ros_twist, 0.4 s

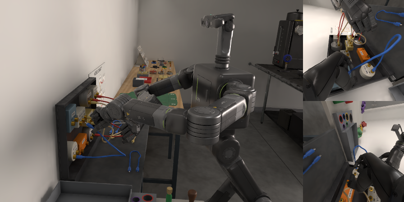R 440 -4 974, 70 -19 -69, 26 97 0, 12, tips 17 28 106, 18 66 108, 6 43 75, -10 40 66, -21 39 60. L 572 89 1065, 68 -18 -71, 24 97 -1, 0, tips 18 -38 106, 19 -54 108, 7 -45 63, -10 -43 56, -22 -41 51. Base. Camera 586 1119 1513, -23 -93 -29, -97 22 4

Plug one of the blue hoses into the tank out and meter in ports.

right_twist: {linear: {x: 0.001, y: -0.002, z: 0.000}, angular: {x: 0.00, y: 0.00, z: 0.00}}
right_gripper: {position: 0.012}
right_thumb: {thumb_x: 0.000, thumb_y: 0.000, thumb_z: 0.000}
right_index: {index_x: 0.000, index_y: 0.000, index_z: 0.000}
right_middle: {middle_x: 0.000, middle_y: 0.000, middle_z: 0.000}
right_ring: {ring_x: 0.000, ring_y: 0.000, ring_z: 0.000}
right_little: {little_x: 0.000, little_y: 0.000, little_z: 0.000}
left_twist: {linear: {x: 0.042, y: -0.034, z: 0.011}, angular: {x: 0.03, y: -0.03, z: -0.03}}
left_gripper: {position: 0.000}
left_thumb: {thumb_x: 0.000, thumb_y: 0.000, thumb_z: 0.000}
left_index: {index_x: 0.002, index_y: 0.001, index_z: -0.002}
left_middle: {middle_x: 0.000, middle_y: 0.000, middle_z: 0.000}
left_ring: {ring_x: 0.000, ring_y: 0.000, ring_z: 0.000}
left_little: {little_x: 0.000, little_y: 0.000, little_z: 0.000}
cmd_vel: {linear: {x: 0.000, y: 0.000}, angular: {z: 0.000}}
